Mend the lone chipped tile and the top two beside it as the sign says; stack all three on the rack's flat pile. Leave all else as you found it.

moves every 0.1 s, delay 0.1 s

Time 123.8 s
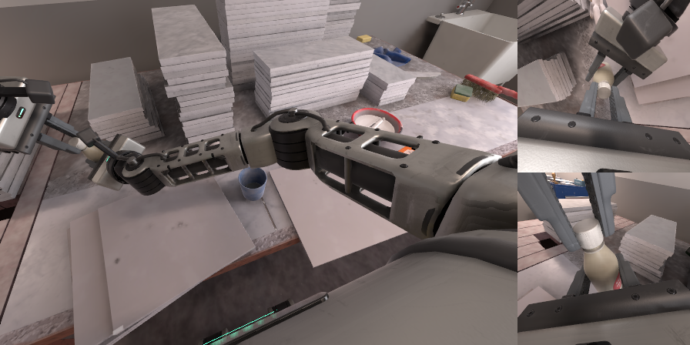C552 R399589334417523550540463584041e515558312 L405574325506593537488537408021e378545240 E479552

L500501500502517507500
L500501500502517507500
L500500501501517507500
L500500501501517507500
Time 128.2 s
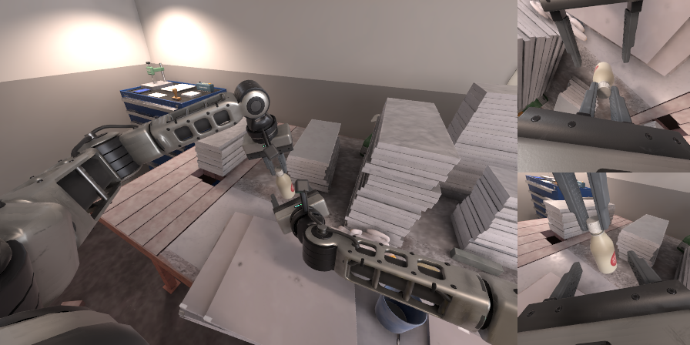C536 R519591354487523596591463521078e584564261 L513580360533593518406531511021e430550328 E530535

R519500484494504503500 L493512522499486502500
R539499467487509505500e534487482 L486522543497473504500
R548499460484511506500e539481478 L486523542495468504500
R546499459483511506500e537482475 L489517531496468503500
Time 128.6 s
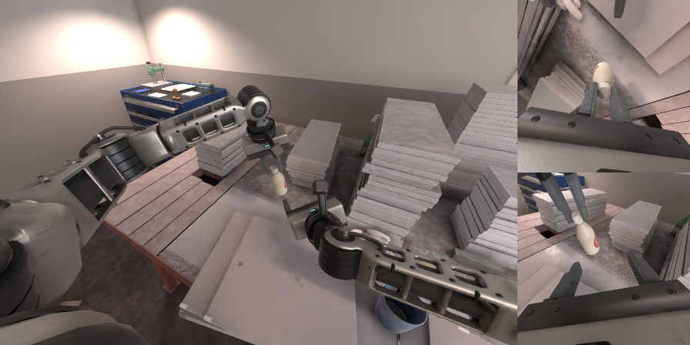C536 R527591347492531595593468518078e591562257 L510585369526594522404528492021e432550328 E530535

R546499459483511506500e534483472 L491512522496467502500
R547499459484511506500e532483469 L493508517495467502500
R547499459484511507500e531480466 L495506513495468501500
R546499458483511507500 L495506510495468501500
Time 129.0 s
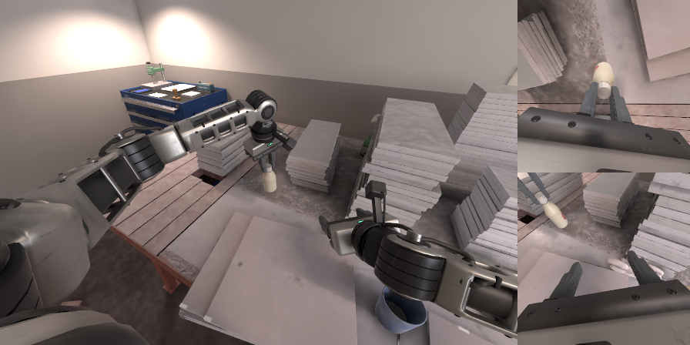C536 R549591328504555583598482508078e606555245 L506591381509597523422522441021e440551330 E530535

R546498458483511506500 L495505508495468501500
R546499457483511506500 L496505508495468500500
R546499457483511506500e519481457 L496505509495468499500
R545498457483511506500e516481456 L496505508495468499500
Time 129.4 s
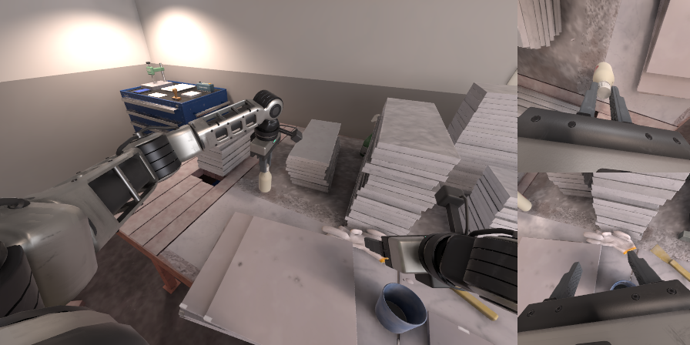C536 R569590310509574566600492495078e617547228 L504593385499598517459515410021e448551331 E530535

R545497457483511506500e512482456 L497505508495468498500
R545497457483511507500e508486456 L497506508495469497500
R545497457484511507500e505487456 L498505508496469497500
R541498459485510506500 L498505508496469497500
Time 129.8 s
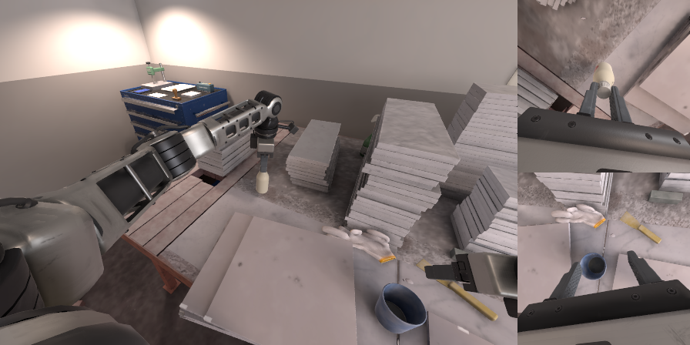C536 R588589291510589544598499480078e622540209 L503596388496600508505508400021e455551331 E530535

R526498474490507503500 L498507508496470497500
L498510508497472497500
R501500500499500500500 L499518506498479497500
L499524504498486498500
